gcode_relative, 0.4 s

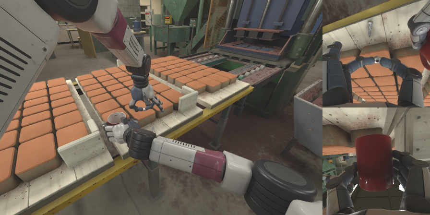R 573 347 894, 52 77 -37, -83 56 0, 71, tips 0 -47 145, 23 40 147, 0 42 147, -23 41 147. L 688 277 914, 17 6 -98, -58 81 -5, 9, tips 0 17 129, 23 -80 145, 0 -10 131, -23 -88 141. Camera 225 30 1285, 78 28 -57, 33 -94 0

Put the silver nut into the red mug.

T1 G91 G1 X0.0 Y0.1 Z0.0 A0.0 B0.0 C0.0 S56.5
T2 G91 G1 X-67.8 Y45.5 Z32.6 A0.0 B0.0 C0.0 S0.0
